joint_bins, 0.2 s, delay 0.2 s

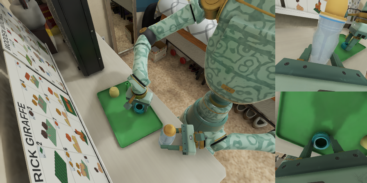R joints 50 42 -54 93 99 -117 -124, 465 -270 24, 0 0 -100, 38 -93 0, 56. L joints 32 14 -56 83 -137 14 -19, 519 -83 50, 58 -79 -20, -80 -60 0, 56. Torso joints 475. Base. Camera 750 -9 692, -42 -40 -81, -68 73 -1

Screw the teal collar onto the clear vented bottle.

143 129 126 135 150 110 113 105 128 128 128 128 128 128 128 107 128 128 128 128
